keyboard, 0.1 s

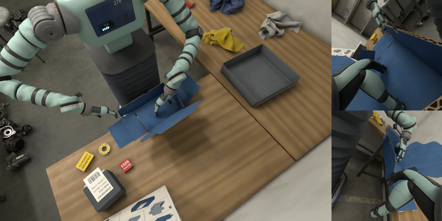R -350 841 405, 5 100 4, 100 -5 3, 76, tips 13 -4 104, 18 84 106, 3 84 105. L -67 857 448, 4 100 -9, 75 3 66, 81, tips 13 10 102, 18 -90 104, 3 -90 105. Base. Camera 1710, -6 89 45, 100 6 0

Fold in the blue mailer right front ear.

R> d5 f1 w10 k3 e1 l1 x8 thumb 0 -8 -2 index 1 3 -2 middle 0 0 -1 L> x8
